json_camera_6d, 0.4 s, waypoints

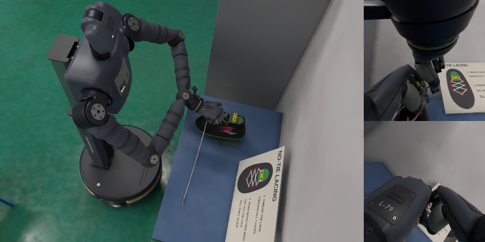R 177 19 1678, 36 77 53, 90 -13 -43, 0, tips 18 38 106, 19 52 108, 7 45 62, -10 43 56, -22 42 51. L 187 8 1695, 52 85 2, -71 42 56, 0, tips 18 -37 106, 19 -52 108, 6 -44 65, -9 -41 58, -22 -41 53. Base. Camera 1637, 4 -49 -87
{"right": {"position": [0.177, 0.019, 1.678], "rotation": [0.257, -0.628, 0.734, 0.895, -0.132, -0.426], "gripper": 0.000, "thumb": [0.018, 0.038, 0.106], "index": [0.019, 0.052, 0.108], "middle": [0.007, 0.045, 0.062], "ring": [-0.010, 0.043, 0.056], "little": [-0.022, 0.042, 0.051]}, "left": {"position": [0.187, 0.008, 1.695], "rotation": [-0.469, 0.308, -0.828, -0.712, 0.423, 0.561], "gripper": 0.000, "thumb": [0.018, -0.037, 0.106], "index": [0.019, -0.052, 0.108], "middle": [0.006, -0.044, 0.065], "ring": [-0.009, -0.041, 0.058], "little": [-0.022, -0.041, 0.053]}, "base": [0.000, 0.000, 0.000]}

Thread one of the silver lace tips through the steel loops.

{"right": {"position": [0.178, 0.019, 1.678], "rotation": [0.257, -0.628, 0.735, 0.895, -0.132, -0.426], "gripper": 0.004, "thumb": [0.018, 0.033, 0.106], "index": [0.018, 0.061, 0.108], "middle": [0.007, 0.043, 0.069], "ring": [-0.010, 0.042, 0.059], "little": [-0.022, 0.041, 0.054]}, "left": {"position": [0.187, 0.008, 1.695], "rotation": [-0.469, 0.308, -0.828, -0.711, 0.424, 0.561], "gripper": 0.000, "thumb": [0.018, -0.042, 0.104], "index": [0.020, -0.047, 0.105], "middle": [0.006, -0.045, 0.063], "ring": [-0.010, -0.041, 0.057], "little": [-0.021, -0.041, 0.052]}, "base": [0.000, 0.000, 0.000]}
